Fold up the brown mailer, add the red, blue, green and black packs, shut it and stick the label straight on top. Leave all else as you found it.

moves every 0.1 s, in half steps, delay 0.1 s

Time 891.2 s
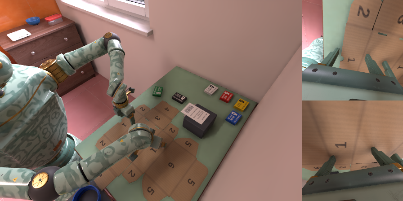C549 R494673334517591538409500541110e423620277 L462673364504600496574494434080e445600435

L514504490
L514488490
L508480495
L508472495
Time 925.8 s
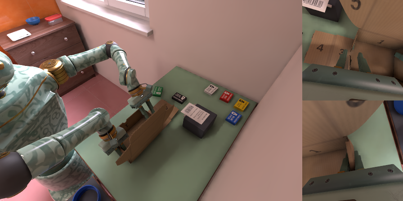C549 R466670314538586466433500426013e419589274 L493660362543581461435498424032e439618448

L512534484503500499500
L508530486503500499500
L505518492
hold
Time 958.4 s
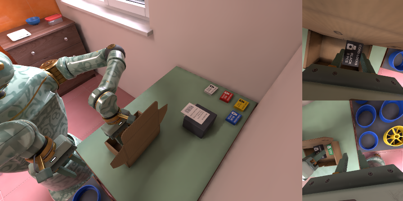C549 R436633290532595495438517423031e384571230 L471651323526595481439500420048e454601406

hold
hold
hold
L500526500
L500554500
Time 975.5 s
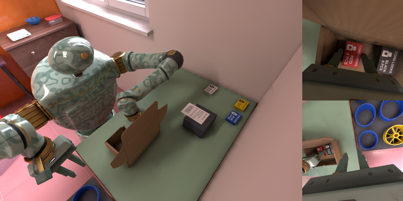C549 R435632290531595497438518424030e354602270 L485673341526594480438500421058e521609403

L500498500
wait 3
L499472502e500492504
L499442502e495470511
L502412504
L507398511
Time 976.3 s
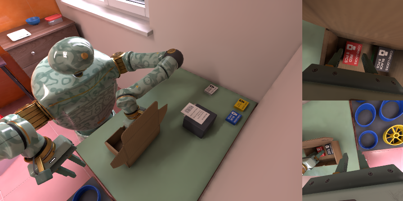C549 R435632290531595497438518424030e354602270 L485665341526594480438500421058e520603405

L522410540500502500500
L541434570
L556464596500502500500
L562484605501504498500e525528631
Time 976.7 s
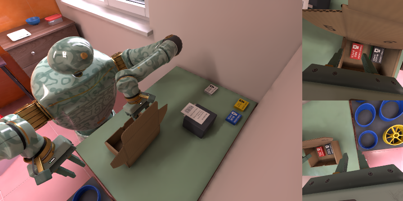C549 R435632290531595497438518424030e354602270 L491648351525594479437499422058e522596423

L567494605503504499500
L570498603503502499503
L581498593503502499500
L593498577503502499504
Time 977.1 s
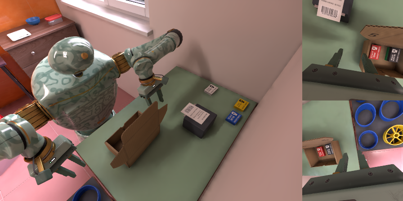C549 R435632290531595497438518424030e354602270 L505647372525594478435499424061e523606451

L607500552502502501500
L616500530500502500504
L623502506501502498500
L623502487501502498505
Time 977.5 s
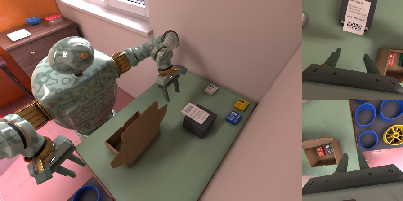C549 R435632290531595497438518424030e354602270 L527646381523595477434499425069e522615462

L624504476501502498500
L622504470501502498505
L621504469
L622504467499502497505
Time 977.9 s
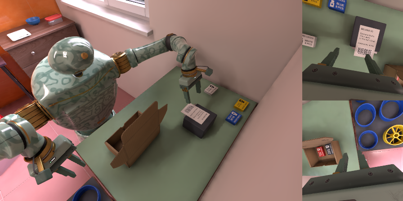C549 R435632290531595497438518424030e354602270 L552647376523595478432499426079e525617454

L623504468
L623504468499502497505
L622504467
L619508468
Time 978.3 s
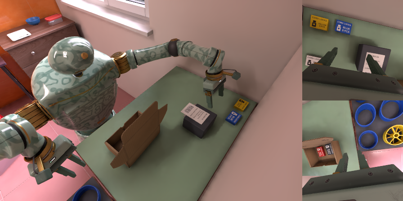C549 R435632290531595497438518424030e354602270 L578647370522595477431499428089e528617438

L601532474
L577554479500500496500
L544564490
L517556496499500497503
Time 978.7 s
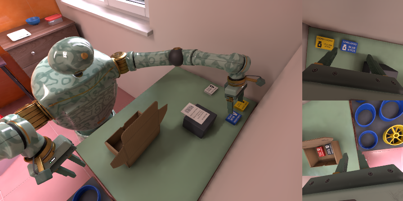C549 R435632290531595497438518424030e354602270 L596655365522595477431499428089e528620421

L504534500
L502512501501500498500
hold
hold
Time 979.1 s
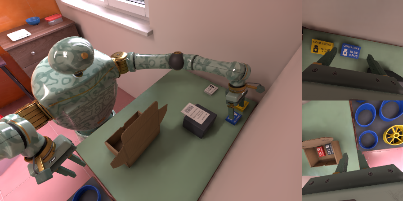C549 R435632290531595497438518424030e354602270 L597661365523595477431500428092e528622421

hold
hold
L501518503
L502536504500502500497
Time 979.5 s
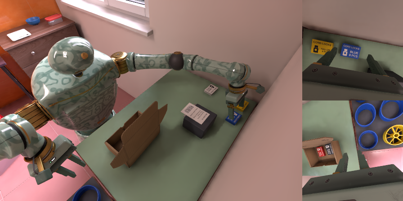C549 R435632290531595497438518424030e354602270 L597662365524595477431500428092e528623421

L502546504
L502540501500502500497e500514507
L501534503
L499528502498500499497
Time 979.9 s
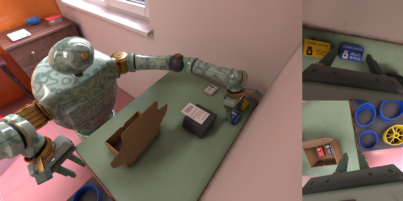C549 R435632290531595497438518424030e354602270 L598671365523595477430500429086e529627422

L499518502
hold
hold
L498496499500500500497
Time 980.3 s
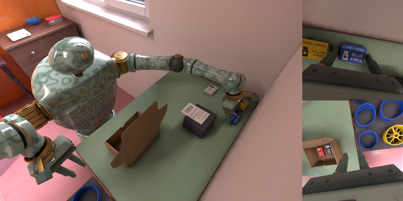C549 R435632290531595497438518424030e354602270 L598673366524594477430500429083e529628424

hold
L500498500500500500497
hold
L499498502500500500497
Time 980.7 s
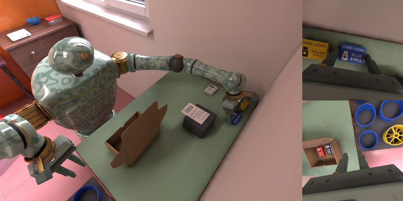C549 R435632290531595497438518424030e354602270 L598673365523594477430500429077e529628423

hold
L499498502500500500497
hold
L500498500500500500497
